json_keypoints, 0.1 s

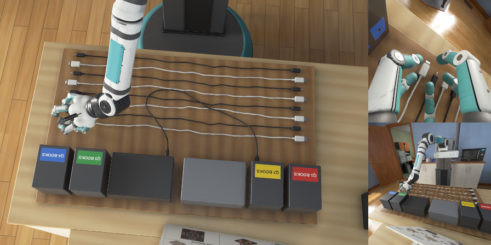R 640 -376 64, 0 -72 -70, -95 22 -22, 50, tips 0 -33 147, 32 -10 146, 20 27 146, -19 27 147, -31 -10 146. Base. Camera 1075 31 1412, -31 -2 -95, -7 100 0
{"arm": {"points": [640.0, -289.8, 147.8, 673.4, -383.6, 72.1, 606.5, -368.2, 56.3], "thumb": [0.0, -32.8, 146.9], "index": [31.8, -10.2, 146.5], "middle": [19.9, 27.2, 146.3], "ring": [-19.3, 26.9, 146.6], "little": [-31.5, -10.1, 146.4]}, "base": [0.0, 0.0, 0.000]}

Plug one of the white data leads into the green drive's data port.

{"arm": {"points": [639.0, -300.7, 131.0, 672.8, -394.5, 55.5, 605.8, -379.3, 39.6], "thumb": [0.0, -33.1, 146.9], "index": [32.8, -10.4, 146.8], "middle": [20.1, 27.4, 146.4], "ring": [-19.4, 27.0, 146.6], "little": [-32.2, -10.0, 146.7]}}
